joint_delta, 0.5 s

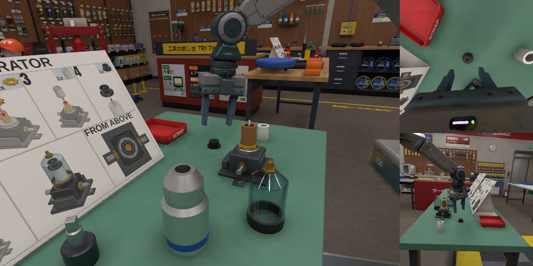R joints 34 37 47 97 -29 52 -95, 607 4 881, 11 6 -99, -88 -46 -13, 58. Torso joints 411. Camera 518 579 1085, 21 -90 -38, -98 -22 -3

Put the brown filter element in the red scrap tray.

R573280522725787268888500
